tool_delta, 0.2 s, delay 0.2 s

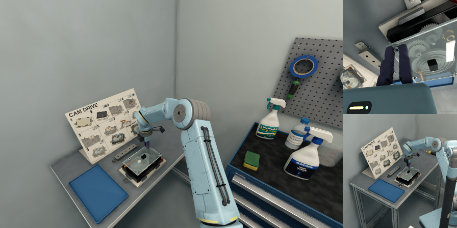R -134 610 637, 0 100 0, 60 0 -80, 10. Base. Camera 682, 0 53 85, 100 0 0

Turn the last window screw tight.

R496498501500500600490 B500500500
